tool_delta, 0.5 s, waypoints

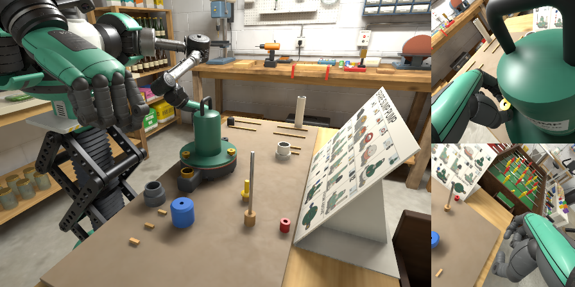R -144 130 309, 0 100 1, 94 0 -34, 14, tips 18 26 107, 17 68 108, 7 43 74, -10 41 66, -22 39 60. L -40 340 781, 15 98 -9, -86 9 -51, 18, tips 14 -28 125, 24 -61 126, 6 -62 126, -10 -40 66, -22 -39 60. Base. Camera 1254, -1 43 90, 100 3 0

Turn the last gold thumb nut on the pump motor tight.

R500500500500500500501t500500500i500500500m500500499r500500500l500500500 L501499500491504558482t504468488i497516494m499515492r500499495l501500497
